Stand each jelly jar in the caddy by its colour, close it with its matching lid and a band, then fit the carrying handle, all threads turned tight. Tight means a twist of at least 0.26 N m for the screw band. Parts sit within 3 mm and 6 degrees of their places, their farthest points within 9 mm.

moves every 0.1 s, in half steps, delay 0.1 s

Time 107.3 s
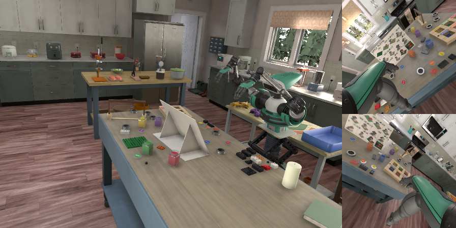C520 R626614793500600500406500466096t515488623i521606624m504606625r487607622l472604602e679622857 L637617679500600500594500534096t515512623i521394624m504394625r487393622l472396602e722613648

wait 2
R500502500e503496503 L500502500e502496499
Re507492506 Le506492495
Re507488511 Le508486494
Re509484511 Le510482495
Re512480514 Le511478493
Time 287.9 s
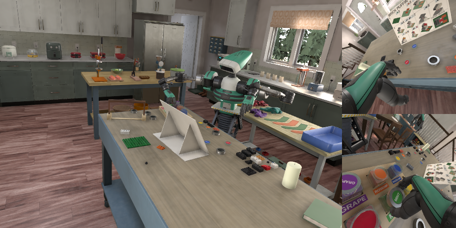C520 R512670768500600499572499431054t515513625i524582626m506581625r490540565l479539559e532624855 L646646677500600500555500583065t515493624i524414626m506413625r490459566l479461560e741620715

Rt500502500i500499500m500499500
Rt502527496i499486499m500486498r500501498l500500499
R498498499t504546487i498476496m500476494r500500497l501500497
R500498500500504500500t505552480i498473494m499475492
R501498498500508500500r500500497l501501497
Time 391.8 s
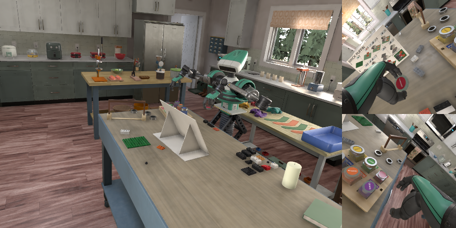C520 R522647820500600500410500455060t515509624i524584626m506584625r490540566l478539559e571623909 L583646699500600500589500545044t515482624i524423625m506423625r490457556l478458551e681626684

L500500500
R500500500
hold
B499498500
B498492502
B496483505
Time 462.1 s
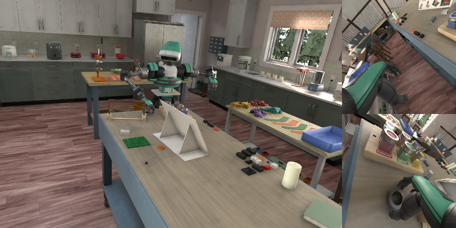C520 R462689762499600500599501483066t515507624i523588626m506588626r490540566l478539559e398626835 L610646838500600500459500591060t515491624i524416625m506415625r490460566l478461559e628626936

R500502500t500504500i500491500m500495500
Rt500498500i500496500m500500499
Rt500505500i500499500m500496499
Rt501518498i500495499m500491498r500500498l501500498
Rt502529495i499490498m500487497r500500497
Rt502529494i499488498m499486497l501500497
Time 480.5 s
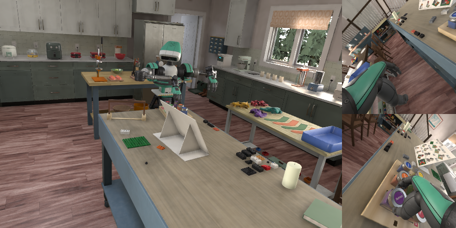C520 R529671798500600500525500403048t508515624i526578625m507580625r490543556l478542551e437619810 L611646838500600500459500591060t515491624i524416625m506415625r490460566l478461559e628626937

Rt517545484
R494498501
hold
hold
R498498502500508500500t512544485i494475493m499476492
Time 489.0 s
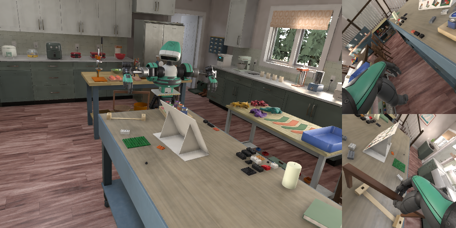C520 R430633730499600501535501406012t515532624i524560625m506560625r490541557l478541552e404614828 L610646838500600500459500591060t515491624i524416625m506415625r490460566l478461559e628625937

R585468533500460500500r500501499l500501499
R585468533500460500500
R585470533502460500500
R586472535502460500500
R588474535502460500500
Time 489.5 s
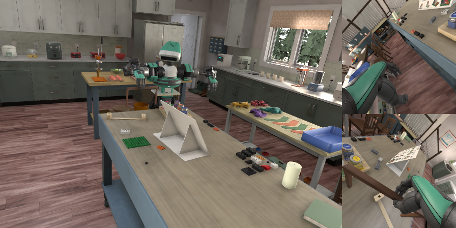C520 R452626738498600501566502425012t515532624i524560625m506560625r490542556l478542551e408613826 L610646838500600500459500591060t515491624i524416625m506415625r490460566l478461559e628625937

R588478535502460500500
R590486535502460500500e527488481
R590492535500460500500e525490483 Le500502500
R590496535500460498500e527492483
R588502535502460500500
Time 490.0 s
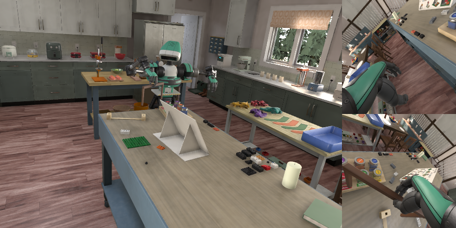C520 R472623746498600500586502450012t515532624i524560625m506560625r490542556l478542551e413610822 L610646838500600500459500591060t515491624i524416625m506415625r490460566l478461559e628625937

R590498535502460500500
R590502535500460500500
R590506535500460500500
R588508535500460500500
R588514535502460500500e551496481
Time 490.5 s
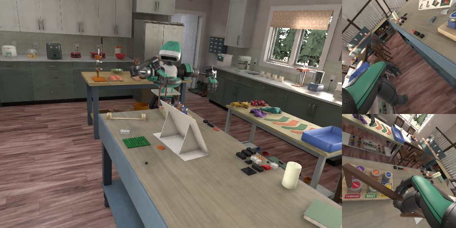C520 R497624756497600500599503487012t515532624i524560625m506560625r490542556l478542551e426610815 L610646838500600500459500591060t515491624i524416625m506415625r490460566l478461559e628625937

R588518535502460500500
R588518535500462500500
R588520535500462500500
R581526532500464500500
R572534530500470498500
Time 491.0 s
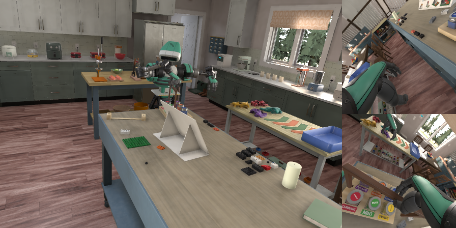C520 R520629765497600499598503521012t515532624i524560625m506560625r490542556l478542551e442611810 L610646838500600500459500591060t515491624i524416625m506415625r490460566l478461559e628626936

R546542520500482498500
R520546509500492500500e506516497
R500546500e492516499
R496542499e488514500
R498530500
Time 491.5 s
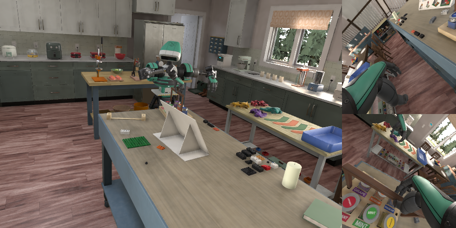C520 R526641768497600499596503529012t515532624i524560625m506560625r490542556l478542551e444615809 L610646838500600500459500591060t515491624i524416625m506415625r490460566l478461559e628625937

R500512502
hold
hold
R498502500502500500500
R496508501504500497500
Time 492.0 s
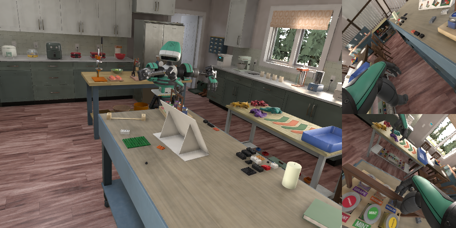C520 R526643768497600499596503529012t515532624i524560625m506560625r490542556l478542551e443616809 L610646838500600500459500591060t515491624i524416625m506415625r490460566l478461559e628625937

R496512501506500497500
R496512499506500497500
R498508500
hold
hold
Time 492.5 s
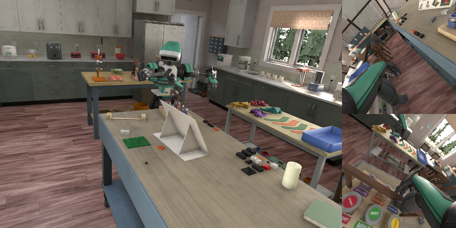C520 R525645768499600502596500530012t515532624i524560625m506560625r490542556l478542551e442618809 L610646838500600500459500591060t515491624i524416625m506415625r490460566l478461559e628626937

hold
R500500500
R500504500
R500510500
R500510500
R500510500
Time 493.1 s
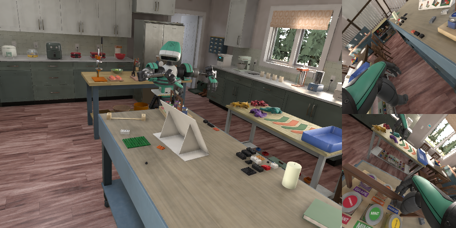C520 R525647768499600502596500529012t515532624i524559625m506560625r490542556l478542551e442619809 L610646838500600500459500591060t515491624i524416625m506415625r490460566l478461559e628626937

R500510502
R500512502
R500514500
R498514500
R498514500t504526490m500488495r499501499
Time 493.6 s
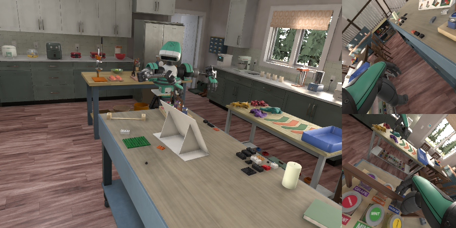C520 R525650768499600502596500529012t515532624i524559625m506560625r490542556l478542551e442620809 L610646838500600500459500591060t515491624i524416625m506415625r490460566l478461559e628625937

R500512500
R500514500
R498514500
R498514500
R498512500
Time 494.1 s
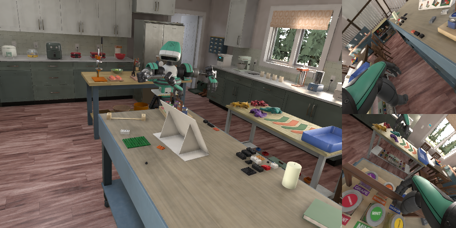C520 R525652768499600502596500530012t516532624i524559625m507560625r490543556l478542551e441621809 L610646838500600500459500591060t515491624i524416625m506415625r490460566l478461559e628625937

R500512500
R500514500
R500516500
R498520500
R498524500
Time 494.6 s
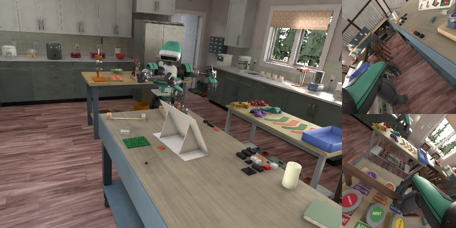C520 R525654768500600502596499529012t515532624i524559625m507560625r490543556l478542551e441622809 L610646838500600500459500591060t515491624i524416625m506415625r490460566l478461559e628625937

R498524500
hold
hold
Rt504529488i497485494m498487494
R497514496t505532486i497484493m498486493
R495516497
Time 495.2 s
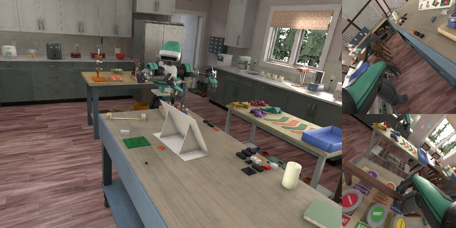C520 R525655768500600502596499530011t515533624i524559625m505560625r490543556l478542551e441623809 L610646838500600500459500591060t515491624i524416625m506415625r490460566l478461559e628625937

R495518495
R495522497
R497528496
R497530496
R497530496
R500514500t503523489i497486494m500494498
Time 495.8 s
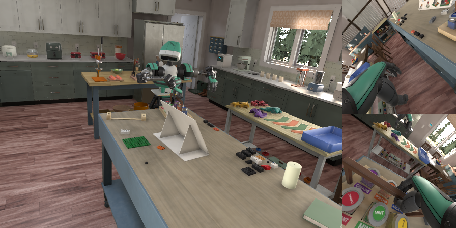C520 R525659767499600502596500529000t517541622i523555623m505551620r489543556l478542551e441624809 L610646838500600500459500591060t515491624i524416625m506415625r490460566l478461559e628626937

R499514504
R498516502e500500500
R498518502t502524489i498487495e500498500
hold
hold
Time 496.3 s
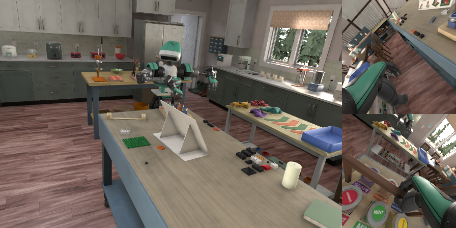C520 R525659767501600501595499530000t517541622i522553623m505548620r490544555l478542551e440624810 L610646838500600500459500591060t515491624i524416625m506415625r490460566l478461559e628625937

hold
R496516503t502527486i497486494m500495497
R497512505t502528485i497485493m500494497
R495508505t502530484i496484493m500493496
R495504507i495485493m500493497
R496500509
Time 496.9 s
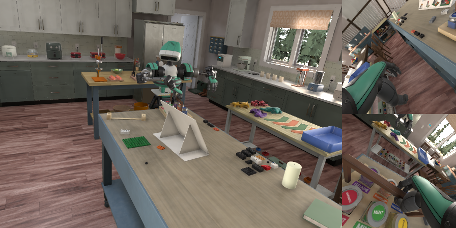C520 R525659767501600500596499529000t517541622i529552623m506547620r489543555l478542551e440624810 L610646838500600500459500591060t515491624i524416625m506415625r490460566l478461559e628625937

R496496511
R498492511
R498488513i498483492
R498486513
R498486513
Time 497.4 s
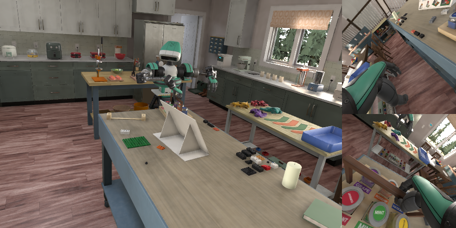C520 R525658768500600501595500530000t515541622i521553624m506547621r490544555l478542551e439623810 L610646837500600500459500591060t515491624i524416625m506415625r490460566l478461559e628625937

hold
R499498508
R499504506
R499508506
R497510507
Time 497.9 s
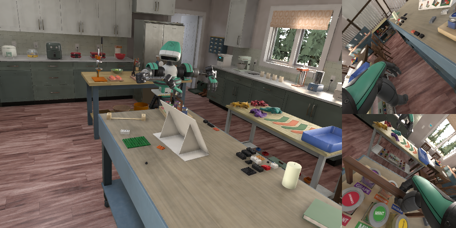C520 R525658769500600500595500530000t515541622i520553624m506547621r490544555l478542551e438623810 L610646837500600500459500591060t515491624i524416625m506415625r490460566l478461559e628625937

R497514509m499493495
R497514509
R498516511
R498516511m502495497
R496516511
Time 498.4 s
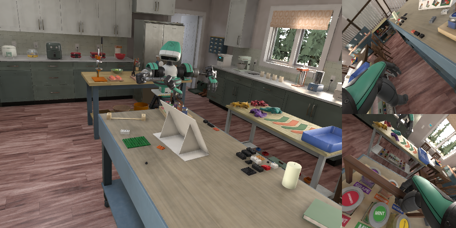C520 R525659768501600501595499530000t513541622i520552623m503546620r489544556l478542551e439624810 L610646837500600500459500591060t515491624i524416625m506415625r490460566l478461559e628625937

Rt506531483i500486494m501494497
hold
hold
R496510511t503517493i500493497m502496498
R496504511505498503500t501500500i499500500m501500500
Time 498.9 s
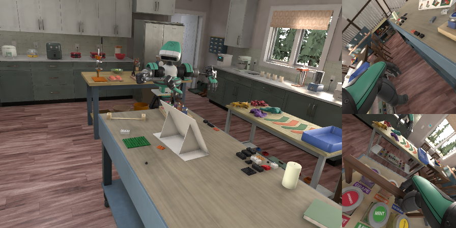C520 R525660768501600500596499530000t514541622i521552624m503546620r489544556l478542551e438624810 L610647838500600500459500591060t515491624i524416625m506415625r490460566l478461559e628625937

R496502511t500499500i499501500m501501500
Rt500499500i499501500m500502500
Rt500499499i500502500m500503500
Rt500499499i500503500m500503500r500501500
Rt500491501i501510501m500513503r500500503l501498502
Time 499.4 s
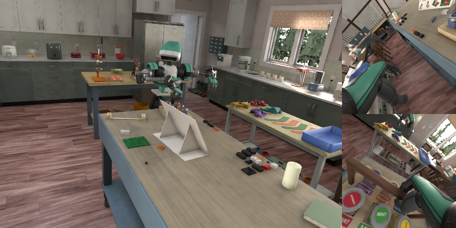C520 R525659770500600502595500531000t514537623i520554624m504549621r489543556l478542551e439624810 L610646838500600500459500591060t515491624i524416625m506415625r490460566l478461559e628625937

Rt501483501i502516501m501520504r500499504l500499502
Rt501486501m501519503r500497509l501498505
Rt501492501i502509501m501512502r500498507l500499503
Rm501505501r500498510l501498503
Rr500499509l501499503
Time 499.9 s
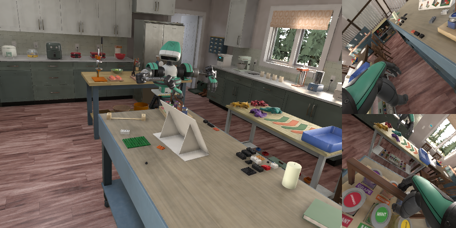C520 R524659770500600502595499531034t515521624i522571625m505571625r490541563l478540555e439624810 L610646838500600500459500591060t515491624i524416625m506415625r490460566l478461559e628625937

Ri501501500m501501500r500500508
hold
Rr500500504l500500501
Rl500500501
R502502498
R502492498r501500502
R502482498
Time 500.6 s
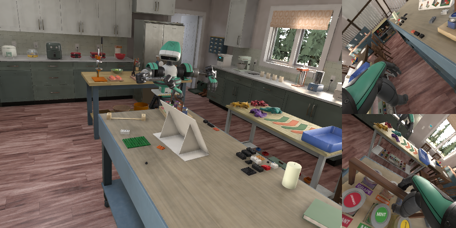C520 R524659770500600502595499530036t515521624i524573625m506572625r490539570l479538559e438624810 L610646838500600500459500591060t515491624i524416625m506415625r490460566l478461559e628625937

R500474498
R496478499r500501496
R496488501r499501495
hold
Rt500501500i500499500
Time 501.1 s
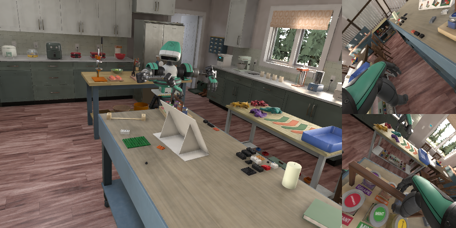C520 R524655769499600502595500530036t515521624i524573625m506572625r491540568l479539559e439623810 L610646838500600500459500591060t515491624i524416625m506415625r490460566l478461559e628625937

Rt500505500i500495500m500495500r500500499
Rt500505500
Rt500505500i500495500
Rt500504500i500499500m500501500
Rt500504500m500501500
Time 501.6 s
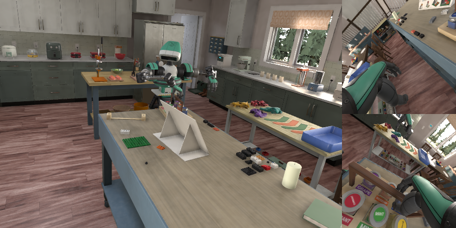C520 R524654770499600502595500530026t515527624i524568626m506568625r490540566l479539559e439623810 L610646838500600500459500591060t515491624i524416625m506415625r490460566l478461559e628625937

Rt500503499i500497499m500497499r500500499l500501500
Rt500507498i499494499m500494499r500500497l500501498
Rt501509497i499493498m500493498l501500497
Rr500500497l501501497
Rt500505499i500495499m500496499r500500497l501501498
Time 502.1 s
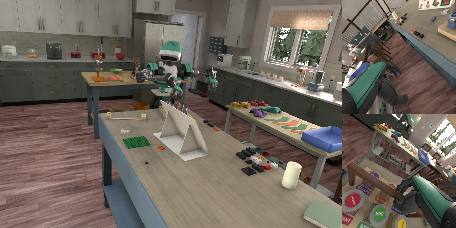C520 R524655770499600502595500530015t516534623i523564625m506564624r490540564l479539557e439623810 L610646838500600500459500591060t515491624i524416625m506415625r490460566l478461559e628625937

R500498500r500500497l500500498
Rt500505499r500500497l500500498
Rt500506498i499495499m499496499r500500497l500500498
Rt500507498l500501498
Rr500501497l500501498
Rm500496499l500501498
